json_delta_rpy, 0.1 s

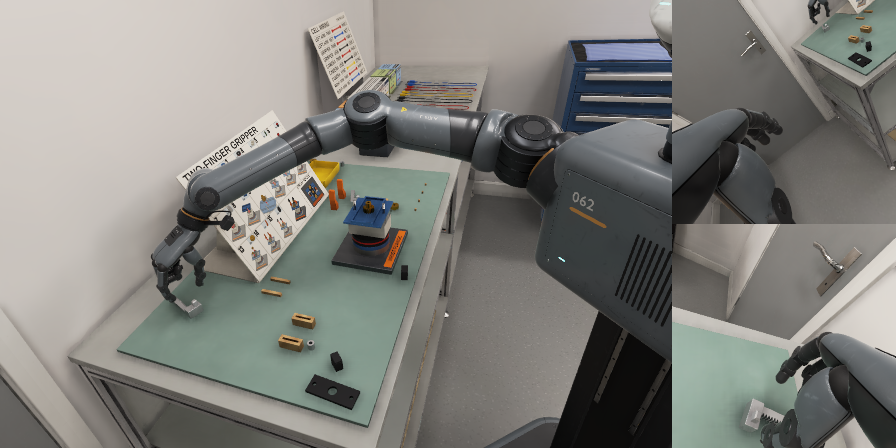R 705 -493 82, 3 1 -100, 97 23 3, 30, tips 17 15 124, 26 78 125, 6 44 75, -13 40 67. L 482 318 252, 0 0 -100, -70 72 0, 96, tips 17 22 117, 30 -115 118, 6 -116 119, -19 -116 116. Base. Camera 632 272 660, -29 -78 -55, -91 40 -9

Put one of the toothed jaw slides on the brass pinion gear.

{"right": {"position": {"x": 0.1, "y": 0.4, "z": -4.2}}}
